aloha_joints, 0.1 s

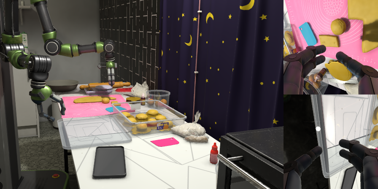R joints 55 -19 111 -8 -95 -71, 286 -416 845, 51 15 -85, 82 23 53, 33, tips 0 -25 146, 12 24 146, -12 24 147. L joints -1 7 91 -12 -94 -89, 523 174 874, 6 -47 -88, 2 88 -47, 20, tips 0 19 145, 12 -18 146, -12 -18 146. Torso joints 722. Base. Camera 535 -1700 1232, 9 97 -22, 100 -9 1
[-0.012, 0.121, 1.583, -0.213, -1.646, -1.562, 0.16, 0.000, 0.019, 0.145, 0.012, -0.018, 0.146, -0.012, -0.018, 0.146, 0.955, -0.327, 1.939, -0.132, -1.661, -1.239, 0.26, 0.000, -0.025, 0.146, 0.012, 0.024, 0.146, -0.012, 0.024, 0.147, 0.722, 0.000, 0.000, 0.000]

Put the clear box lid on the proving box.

[-0.012, 0.122, 1.582, -0.213, -1.646, -1.562, 0.16, 0.000, 0.019, 0.145, 0.012, -0.018, 0.146, -0.012, -0.018, 0.146, 1.039, -0.347, 1.773, -0.021, -1.428, -1.285, 0.26, 0.000, -0.025, 0.146, 0.012, 0.024, 0.146, -0.012, 0.024, 0.147, 0.722, 0.000, 0.000, 0.000]
